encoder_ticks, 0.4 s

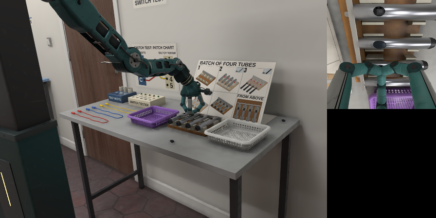R joints 10 37 46 -25 -50 -139, 616 -129 53, 0 0 -100, -76 65 0, 0, tips 0 -7 134, 6 4 135, -6 4 135. Torso joints 769. Base. Camera -447 -710 458, 79 55 -29, 55 -83 -8
2160,2465,2577,1761,1481,467,0,0,-7,134,6,4,135,-6,4,135,769,0,0,2048

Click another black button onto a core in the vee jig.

2154,2420,2730,1734,1338,522,19,0,-19,136,16,10,136,-16,10,137,769,0,0,2048
